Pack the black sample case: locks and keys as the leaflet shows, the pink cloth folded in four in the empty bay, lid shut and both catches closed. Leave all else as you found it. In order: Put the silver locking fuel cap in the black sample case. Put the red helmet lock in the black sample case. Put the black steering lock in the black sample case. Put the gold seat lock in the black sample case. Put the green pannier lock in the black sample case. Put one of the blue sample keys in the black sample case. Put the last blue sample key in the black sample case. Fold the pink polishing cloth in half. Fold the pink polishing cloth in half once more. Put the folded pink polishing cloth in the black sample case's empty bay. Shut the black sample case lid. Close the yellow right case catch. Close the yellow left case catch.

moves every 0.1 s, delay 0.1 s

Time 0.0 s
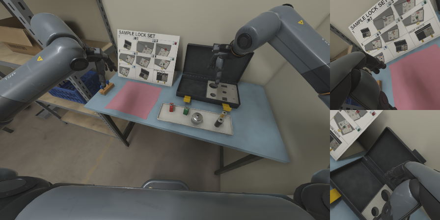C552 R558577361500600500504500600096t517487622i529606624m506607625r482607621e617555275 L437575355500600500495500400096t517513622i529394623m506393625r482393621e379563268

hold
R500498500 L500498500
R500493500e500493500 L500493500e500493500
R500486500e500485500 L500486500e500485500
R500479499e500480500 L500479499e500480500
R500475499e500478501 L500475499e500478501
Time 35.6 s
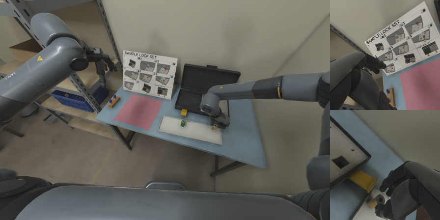C552 R578647333500600500599500487026t517525624i525567624m506568624r487540567e601540293 L437575355500600500495500400096t517513622i529394623m506393625r482393621e379563268

R499509500i500496500m500496500e494503505
R499508499t500505500i499495500m500495500e495501504
R500505500t500505500i500495500m500495500e499501501
Rt500505500i500495500
R500501500t500500499i500499500m500495500
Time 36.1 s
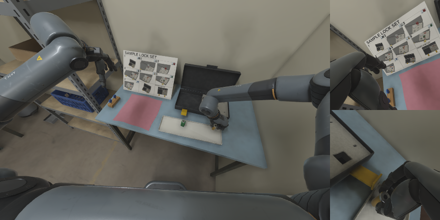C552 R578650333499600500599501487015t517530624i525562625m506561625r487540567e600542294 L437575355500600500495500400096t517513622i529394623m506393625r482393621e379562268

Rt500499499m500495500
Rm500495500
Rt501505499i500496499m500500499
R500496499t501511498i500494498m500499498r500500497
R500490499
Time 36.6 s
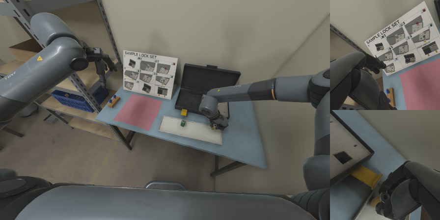C552 R578650333500600500599500487013t517530623i525561625m506558624r487540566e600541294 L437575355500600500495500400096t517513622i529394623m506393625r482393621e379562268

R500481500t501510498m500497499r500500497
R501472501t501510498i499493498r500500497
R502468505500498500500i499492498m500496499r500500497
R504470512500497500500t502512497m500495498r500500497
R509478524500495500500t502513496i499491497r500500497
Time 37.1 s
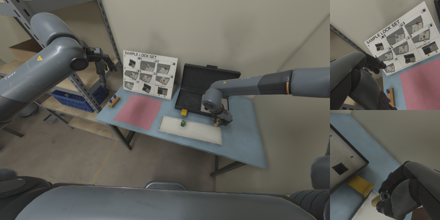C552 R579635337499600500600501491012t516531623i525561625m506558624r487540560e603534290 L437575355500600500495500400096t517513622i529394623m506393625r482393621e379563268

R513488535500492500500t502515495i499490496m500494497
R515495542500490500500r500501498
R516499544500490500500i499490497r500501498
R517499544500490500500t502514496
R517499544501489500500
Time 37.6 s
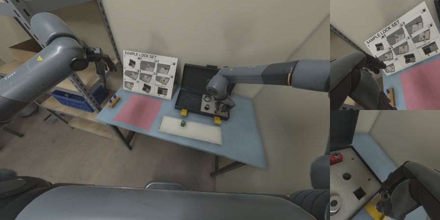C552 R587633357499600499600501507011t516532623i525561625m506557624r487541557e600535293 L437575355500600500495500400096t517513622i529394623m506393625r482393621e379562268

R516500544501489500500m500495498r500501499
R516501543501490500500
R512508532501493499500
R506517517501496499500
R502519506501498500500
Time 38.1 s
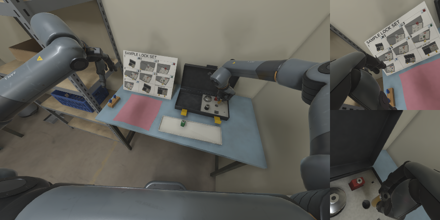C552 R593636376500600499598501522011t516532623i525561625m506558624r486542556e594542298 L437575355500600500495500400096t517513622i529394623m506393625r482393621e379562268

R501515501
R500508500
hold
hold
R500504499501500498500
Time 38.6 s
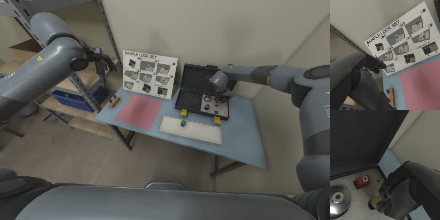C552 R593641376499600500597501523011t516532623i525561625m506558624r486542556e594545299 L437575355500600500495500400096t517513622i529394623m506393625r482393621e379562268

R500507498502500497500
R500508498
R500507500
R500508500
R500508500
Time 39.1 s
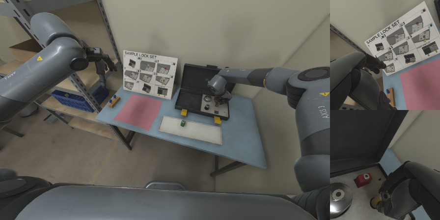C552 R594645376502600502597498523011t516532623i525561625m506558624r486542556e592547300 L437575355500600500495500400096t517513622i529394623m506393625r482393621e379562268

R500509500
R500509500
R500507500
R500505500t501511497i499492497m500496498
R500503499t500504499i500497499m500499499
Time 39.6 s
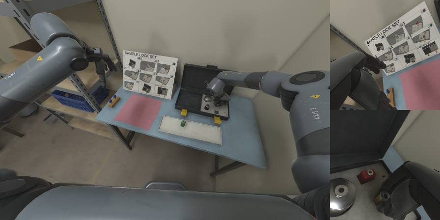C552 R594649376502600502597498523011t516532623i525561625m506558624r486542556e591550300 L437575355500600500495500400096t517513622i529394623m506393625r482393621e379562268

R500502499t500499500i500501500m500501500
Rt500499500i500501500m500501500
Rt500498500i500502500m500502500
Rt500498500i500502500m500503500
Rt500494500i501507500m500508500r500499502
R500500500t501493500m500508500r500499505
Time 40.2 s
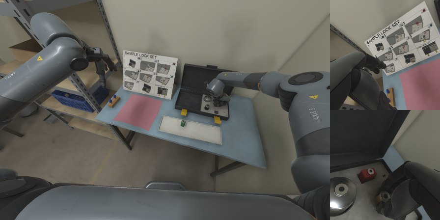C552 R594650376502600502597498523022t516527623i525567625m506564624r487542558e591551300 L437575355500600500495500400096t517513622i529394623m506393625r482393621e379562268

Rt501493500i500503499r500498506
R500495500t501494500r500499506
R500487500r500499505
R499479500t500502500
R497473499500499500500t500501500i500503500m500503500r500500502
